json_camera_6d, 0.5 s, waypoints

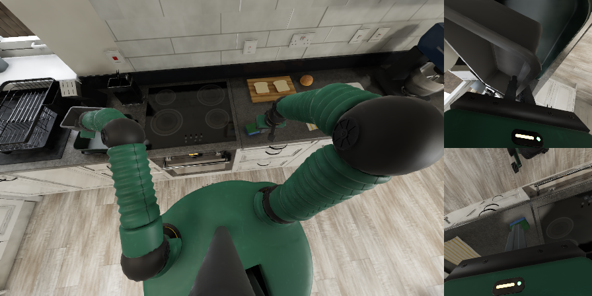R 197 -88 727, -1 15 99, -100 2 -1, 0. L -684 -97 750, -71 3 70, -6 99 -10, 10. Base. Camera 1582, 0 -41 -91
{"right": {"position": [0.197, -0.088, 0.727], "rotation": [0.018, 0.988, -0.154, -1.000, 0.017, -0.010], "gripper": 0.000}, "left": {"position": [-0.684, -0.097, 0.750], "rotation": [0.699, 0.113, 0.706, -0.061, 0.993, -0.099], "gripper": 0.010}, "base": [0.000, 0.000, 0.000]}

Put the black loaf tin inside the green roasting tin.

{"right": {"position": [0.197, -0.088, 0.726], "rotation": [0.018, 0.988, -0.155, -1.000, 0.017, -0.010], "gripper": 0.000}, "left": {"position": [-0.705, -0.080, 0.795], "rotation": [0.667, 0.050, 0.744, 0.024, 0.996, -0.088], "gripper": 0.000}, "base": [0.000, 0.000, 0.000]}
